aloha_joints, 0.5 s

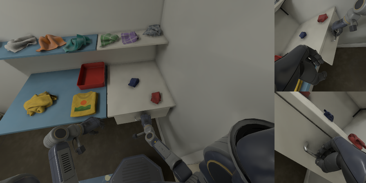R joints -14 -10 -8 65 -105 -21 115, 441 -121 668, 42 -1 -91, 91 1 42, 0, tips 15 40 123, 22 53 125, 4 53 125, -13 56 121, -27 54 110. L joints 10 -12 10 113 42 -85 -67, 349 172 851, 6 -7 -100, -64 76 -9, 23, tips 15 -28 124, 21 -66 125, 4 -66 125, -12 -66 121, -28 -68 109. Torso joints 635. Base. Head -10 52. Camera 108 -22 1490, 61 -10 -79, -17 -98 -1
[0.171, -0.213, 0.180, 1.979, 0.728, -1.481, -1.172, 0.24, 0.015, -0.028, 0.124, 0.021, -0.066, 0.125, 0.004, -0.066, 0.125, -0.012, -0.066, 0.121, -0.028, -0.068, 0.109, -0.242, -0.173, -0.142, 1.133, -1.840, -0.363, 2.003, 0.00, 0.015, 0.040, 0.123, 0.022, 0.053, 0.125, 0.004, 0.053, 0.125, -0.013, 0.056, 0.121, -0.027, 0.054, 0.110, 0.635, 0.000, 0.000, 0.000, -0.174, 0.906]

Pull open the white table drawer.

[0.172, -0.217, 0.181, 1.982, 0.730, -1.480, -1.174, 0.25, 0.015, -0.028, 0.124, 0.021, -0.066, 0.125, 0.004, -0.066, 0.125, -0.012, -0.066, 0.121, -0.027, -0.068, 0.109, -0.277, -0.288, -0.160, 1.214, -1.871, -0.424, 2.060, 0.00, 0.020, 0.075, 0.104, 0.019, 0.033, 0.115, 0.005, 0.044, 0.119, -0.012, 0.050, 0.118, -0.026, 0.049, 0.108, 0.636, 0.000, 0.000, 0.000, -0.174, 0.906]
